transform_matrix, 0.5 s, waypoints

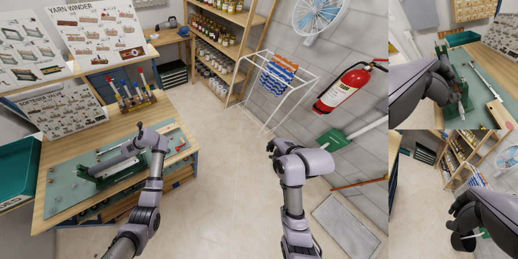R 490 -356 292, 5 -2 -100, 99 -14 5, 16, tips 15 31 124, 22 63 125, 5 62 125, -11 40 66, -27 38 59. L 568 348 201, 40 23 -89, 49 -87 -1, 22, tips 15 -28 124, 22 -66 125, 5 -66 125, -12 -43 56, -28 -40 51. Base. Head 0 55. Camera 232 0 852, 57 0 -82, 0 -100 0
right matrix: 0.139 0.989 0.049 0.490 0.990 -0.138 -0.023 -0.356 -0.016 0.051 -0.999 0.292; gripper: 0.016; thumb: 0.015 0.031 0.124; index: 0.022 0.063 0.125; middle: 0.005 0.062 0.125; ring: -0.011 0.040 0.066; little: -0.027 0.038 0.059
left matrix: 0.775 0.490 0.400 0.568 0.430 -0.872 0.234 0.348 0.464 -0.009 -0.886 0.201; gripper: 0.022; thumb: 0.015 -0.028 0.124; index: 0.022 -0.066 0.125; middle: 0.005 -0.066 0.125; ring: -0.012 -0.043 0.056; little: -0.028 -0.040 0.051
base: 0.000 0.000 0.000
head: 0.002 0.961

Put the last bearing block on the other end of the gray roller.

right matrix: 0.139 0.989 0.048 0.490 0.990 -0.138 -0.023 -0.356 -0.016 0.051 -0.999 0.291; thumb: 0.015 0.031 0.125; index: 0.021 0.062 0.125; middle: 0.005 0.062 0.126
left matrix: 0.774 0.489 0.401 0.568 0.429 -0.872 0.235 0.349 0.465 -0.010 -0.885 0.175; gripper: 0.008; thumb: 0.015 -0.039 0.122; index: 0.022 -0.060 0.124; middle: 0.005 -0.062 0.123; ring: -0.012 -0.042 0.056; little: -0.027 -0.040 0.051
